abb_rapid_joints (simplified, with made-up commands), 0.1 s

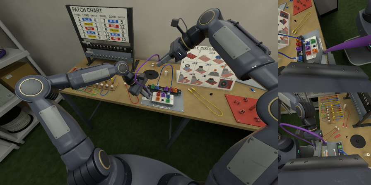R joints -11 32 24 54 4 84 -58, 511 19 326, 2 65 -76, 100 -3 0, 16. L joints 41 39 75 100 -23 57 -79, 446 51 147, 3 -66 -75, -90 31 -32, 16. Torso joints 440. Base. Camera 50 19 594, 66 15 -73, 22 -97 0
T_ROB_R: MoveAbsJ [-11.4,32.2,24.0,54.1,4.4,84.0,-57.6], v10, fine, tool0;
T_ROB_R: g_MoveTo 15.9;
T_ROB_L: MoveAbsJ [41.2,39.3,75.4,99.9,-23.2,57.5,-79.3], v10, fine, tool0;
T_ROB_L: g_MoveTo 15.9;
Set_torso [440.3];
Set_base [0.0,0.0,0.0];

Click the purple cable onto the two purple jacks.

T_ROB_R: g_MoveTo 0.0;
T_ROB_L: g_MoveTo 0.0;
Set_base [-4.2,-31.0,0.0];
